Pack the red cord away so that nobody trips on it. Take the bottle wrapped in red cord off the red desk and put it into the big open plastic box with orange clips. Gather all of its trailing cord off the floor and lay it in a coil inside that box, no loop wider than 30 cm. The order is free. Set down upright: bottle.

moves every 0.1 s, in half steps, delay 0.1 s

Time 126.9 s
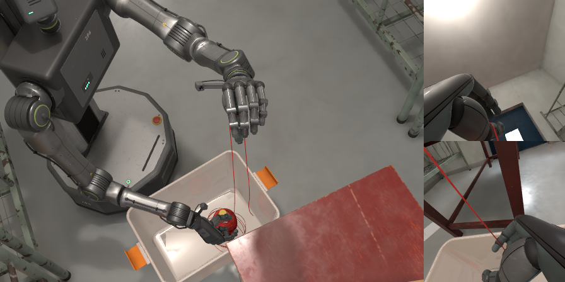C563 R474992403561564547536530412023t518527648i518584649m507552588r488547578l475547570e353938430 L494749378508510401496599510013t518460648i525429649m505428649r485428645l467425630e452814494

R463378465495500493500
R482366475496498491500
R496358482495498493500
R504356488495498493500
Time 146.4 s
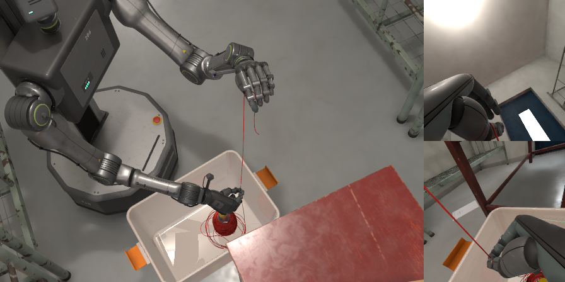C563 R484996440547564561566521428000t517551648i520562650m508553575r488551566l474550560e361937446 L503812433525512404496599511013t518460648i525429649m505428649r485428645l467425630e452895526

hold
hold
L498498501
L499498498
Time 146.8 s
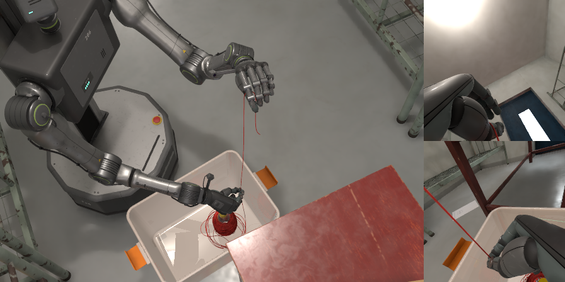C563 R484996440546564561566521428000t517551648i520562650m508553575r488551566l474550560e361937446 L503812433525512404495599511013t518460648i525429649m505428649r485428645l467425630e452895526

R499496498 L499498496
hold
hold
hold
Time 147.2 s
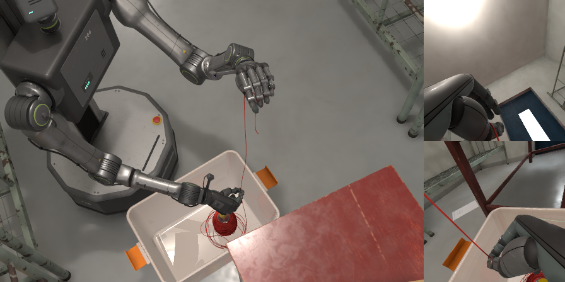C563 R484996439546564561566521428000t517551648i520562650m508553575r488551566l474550560e361937446 L503812432525512404495599511013t518460648i525429649m505428649r485428645l467425630e452895525

hold
hold
hold
hold
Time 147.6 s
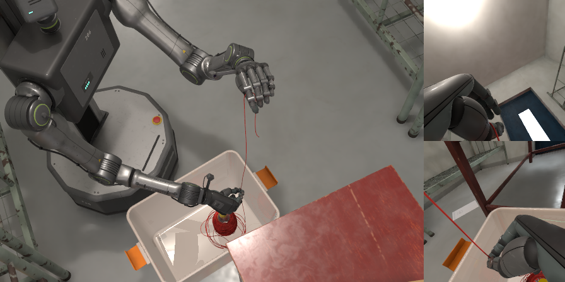C563 R484995439546564561566521428000t517551648i520562650m508553575r488551566l474550560e361937446 L503812432525512404495599511013t518460648i525429649m505428649r485428645l467425630e452895525

hold
hold
hold
hold
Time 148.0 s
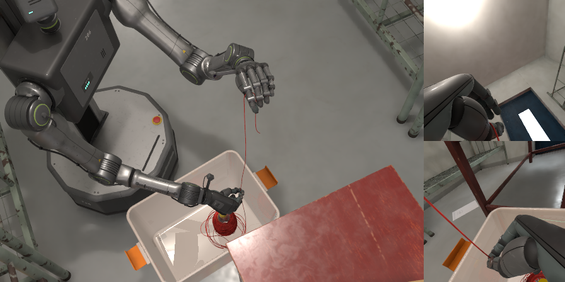C563 R484995439546564561566521428000t517551648i520562650m508553575r488551566l474550560e361937446 L503812432525512404495599511013t518460648i525429649m505428649r485428645l467425630e452895525

hold
hold
hold
hold
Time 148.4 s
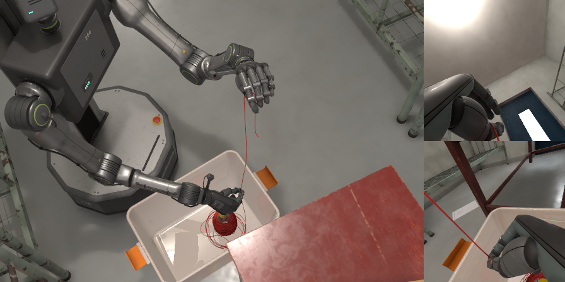C563 R484995439546564561566521428000t517551648i520562650m508553575r488551566l474550560e361937446 L503812432525512404495599511013t518460648i525429649m505428649r485428645l467425630e452895525

hold
hold
hold
hold
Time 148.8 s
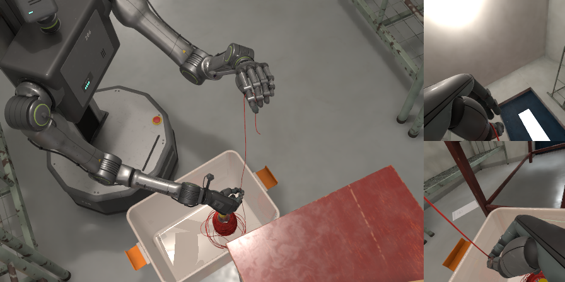C563 R484995439546564561566521428000t517551648i520562650m508553575r488551566l474550560e361937446 L503812432525512404495599511013t518460648i525429649m505428649r485428645l467425630e452895525

hold
hold
hold
hold
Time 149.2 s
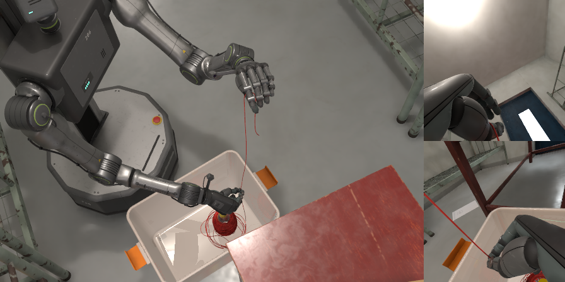C563 R484995439546564561566521428000t517551648i520562650m508553575r488551566l474550560e361937446 L503812432525512404495599511013t518460648i525429649m505428649r485428645l467425630e452895525

hold
hold
Rt504528487i505473487m500500501r500500501l500500501
Rt502506496i501493496m500499506r500500504l501497503
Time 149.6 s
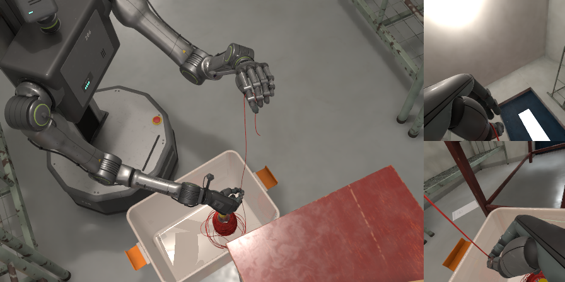C563 R484995439546564561566521428000t517551648i520562650m508553575r488551566l474550560e361937446 L503812432525512404495599511013t518460648i525429649m505428649r485428645l467425630e452895525

Rt502486499i499515500m500498509r500497509l502496506
Rt501479500i498521501m500500507r500498506l500498505
Rt501476501i498524500m500500503l500500504
Rt500487501i499511500m500500503r500500502l500500502
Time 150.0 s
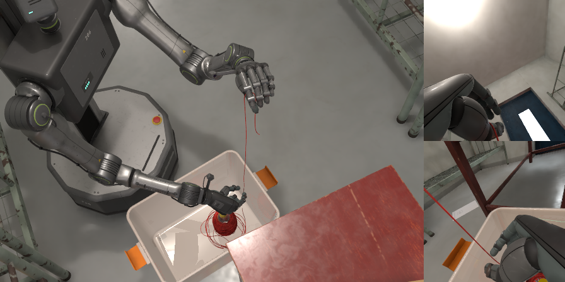C563 R484995439546564561566521428013t518535648i518578650m508552584r488549574l474546566e361937446 L503812432525512404495599511013t518460648i525429649m505428649r485428645l467425630e452895525

Rt500496500i500503499m500500503r500500502l501500502
Ri500499500r500500502l500500502
Rm500500503r500500502l500500502
Rt500501500r500500502l500500502
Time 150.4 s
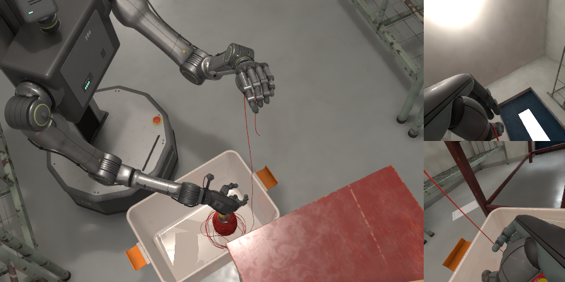C563 R484995439546564561566521428024t518527648i518585649m508552587r488549577l474546569e361937446 L503812432525512404495599511013t518460648i525429649m505428649r485428645l467425630e452895525

Rr500499502
hold
R493490492
R480476475499500498500
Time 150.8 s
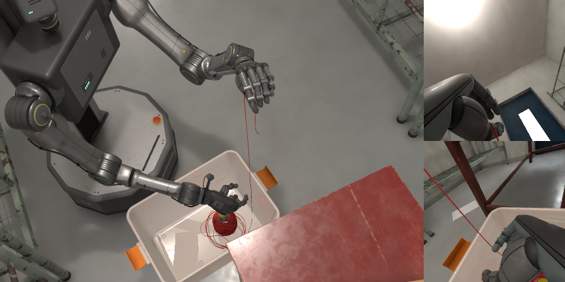C563 R484995439546564561566521428023t518528648i518584649m508552589r488548579l474546571e361937446 L503812432525512404495599511013t518460648i525429649m505428649r485428645l467425630e452895525

R465454458499502496500
R453430443
R455404444498502494500
R467380457500502494500
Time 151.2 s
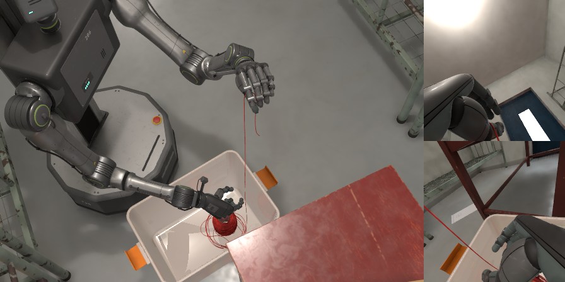C563 R479988432548564560565520427023t518528648i518584649m508552589r488548579l474546571e355939444 L503812432525512404496599511013t518460648i525429649m505428649r485428645l467425630e452895525

R483364477499502492500
R495356493499502492500
R503352503499502492500
R507350508499502492500
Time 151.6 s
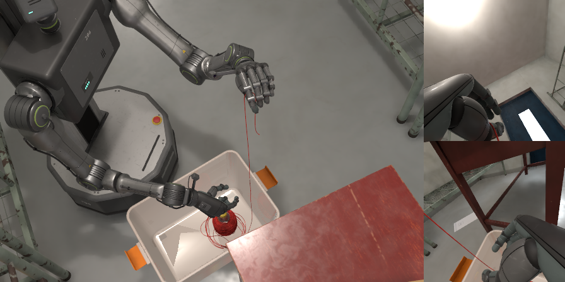C563 R476966428552562559565517426023t518528648i518584649m508552589r488548579l474546571e350940441 L503812432525512404496599511013t518460648i525429649m505428649r485428645l467425630e452895525

R511348511499502492500 L499496503
R511348511
R509350512500500494500
R509348512499500492500
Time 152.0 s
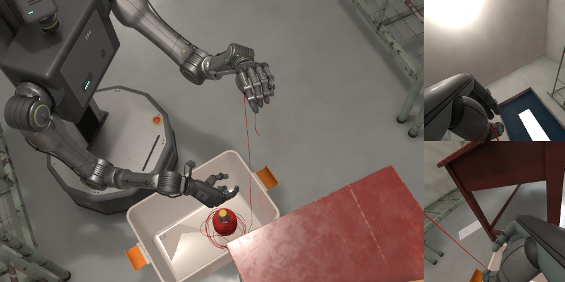C563 R478942429555561557564513424023t518528648i518584649m508552589r488548579l474546571e354939441 L503812432525512404495599511013t518460648i525429649m505428649r485428645l467425630e452895525

R509350512499502492500
R511348511497502493500
R511348511497502493500
R510348509497502493500
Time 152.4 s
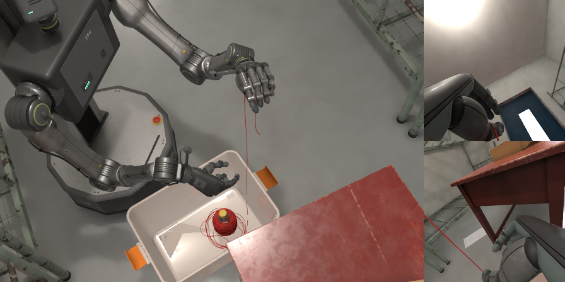C563 R479918431558559556564510423023t518528648i518584649m508552589r488548579l474546571e363936439 L503812432525512404496599511013t518460648i525429649m505428649r485428645l467425630e452895525

R508350510499502492500
R509350512499502492500
R509350512
R509350512498502494500
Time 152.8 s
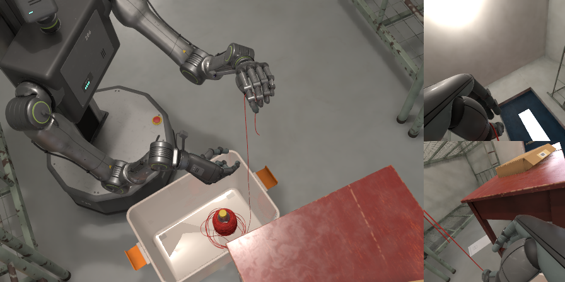C563 R481893432562557555563506422023t518528648i518584649m508552589r488548579l474546571e376930433 L503812432525512404496599511013t518460648i525429649m505428649r485428645l467425630e452895525

R508350510497502493500
R508352510497502493500
R508358510497502493500
R506368511
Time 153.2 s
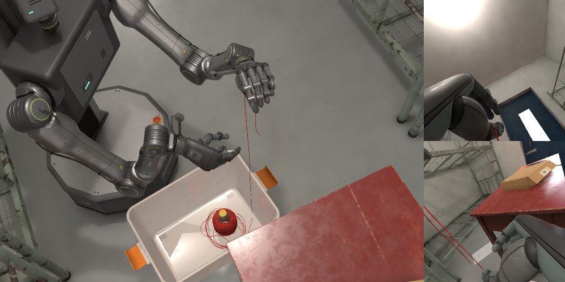C563 R483869433565555553562503421023t518528648i518584649m508552589r488548579l474546571e393918426 L503812432525512404495599511013t518460648i525429649m505428649r485428645l467425630e452895525

R505382509500500494500
R505396507
R502424506500500496500
R501454504
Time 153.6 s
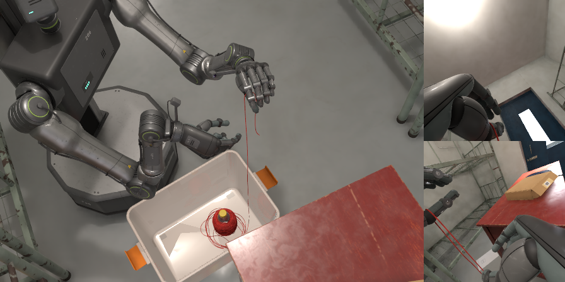C563 R484850434566553553561501421023t518528648i518584649m508552589r488548579l474546571e406904419 L503812432525512404495599511013t518460648i525429649m505428649r485428645l467425630e452895525

hold
R499492503
hold
hold
